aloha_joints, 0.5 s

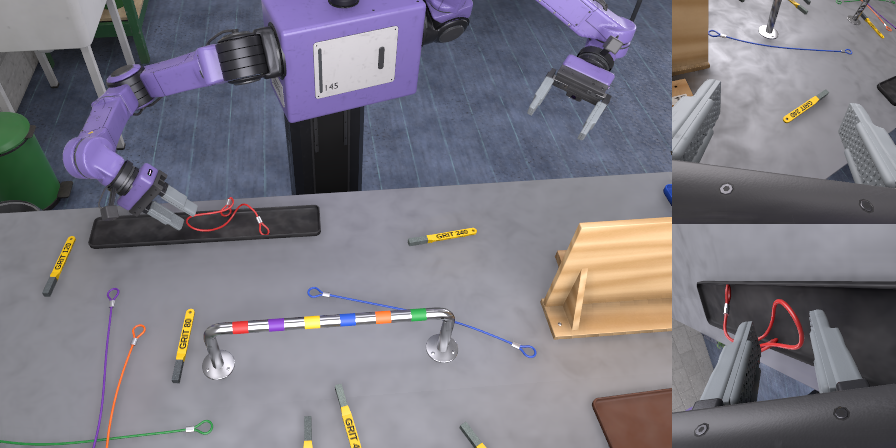R joints 125 127 69 113 85 108 -23, 335 -455 55, 35 65 -68, -15 -67 -72, 41. L joints 155 -13 -42 114 129 -116 100, 505 268 228, 50 -77 -39, -80 -58 13, 94. Torso joints 647. Camera 1198 -427 955, -62 22 -76, 34 94 -1
[2.702, -0.234, -0.727, 1.990, 2.254, -2.018, 1.747, 1.00, 2.177, 2.216, 1.210, 1.977, 1.482, 1.883, -0.407, 0.43, 0.647]

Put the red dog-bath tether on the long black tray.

[2.702, -0.234, -0.727, 1.990, 2.253, -2.018, 1.747, 1.00, 2.064, 2.103, 1.540, 1.847, 1.387, 2.212, -0.524, 0.70, 0.647]
